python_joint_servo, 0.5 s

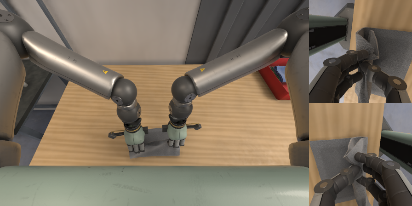R joints 100 20 -119 131 -62 3 10, 288 -89 924, -20 -2 -98, -97 -10 20, 3, tips 0 -10 145, 23 -1 145, 0 10 147, -23 -2 146. L joints 99 21 -118 133 -60 3 24, 263 74 928, -25 -3 -97, 96 10 -25, 2, tips 0 9 144, 23 3 144, 0 -10 148, -23 -2 145. Torso joints 795. Base. Head 0 57. Camera 125 0 1508, 54 0 -84, 0 -100 0
right.servo_j([1.751, 0.355, -2.076, 2.291, -1.085, 0.045, 0.179])
right.gripper.move(0.003)
right.move_thumb(0.000, -0.010, 0.145)
right.move_index(0.023, -0.001, 0.145)
right.move_middle(0.000, 0.010, 0.147)
right.move_ring(-0.023, -0.002, 0.146)
left.servo_j([1.733, 0.360, -2.058, 2.325, -1.040, 0.056, 0.414])
left.gripper.move(0.002)
left.move_thumb(0.000, 0.009, 0.144)
left.move_index(0.023, 0.003, 0.144)
left.move_middle(0.000, -0.010, 0.148)
left.move_ring(-0.023, -0.002, 0.145)
torso.move(0.795)
base.move(0.000, 0.000, 0.000)
head.move(0.000, 1.000)

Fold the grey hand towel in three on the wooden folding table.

right.servo_j([1.748, 0.354, -2.078, 2.276, -1.084, 0.047, 0.168])
right.gripper.move(0.000)
right.move_thumb(0.000, 0.000, 0.140)
right.move_index(0.023, -0.001, 0.144)
right.move_middle(0.000, 0.003, 0.145)
right.move_ring(-0.023, -0.006, 0.144)
left.servo_j([1.731, 0.364, -2.062, 2.313, -1.040, 0.058, 0.399])
left.gripper.move(0.000)
left.move_thumb(0.000, 0.000, 0.140)
left.move_index(0.023, 0.003, 0.145)
left.move_middle(0.000, -0.001, 0.144)
left.move_ring(-0.023, 0.001, 0.144)
